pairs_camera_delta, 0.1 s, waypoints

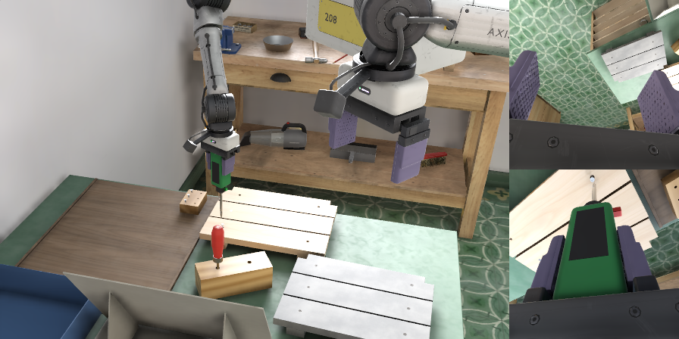R -93 -9 1708, -2 87 50, -78 -32 54, 42. L 143 -22 756, -2 87 50, -60 -41 69, 94. Base. Camera 1088, 2 -87 -50

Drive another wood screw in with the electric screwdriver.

R: position x=+2 y=+6 z=+2 rotation rx=-0.5 ry=-0.5 rz=-0.2 grip=-10 | L: position x=+0 y=+1 z=+1 | base forward=+0 left=+0 turn_left=+0.0
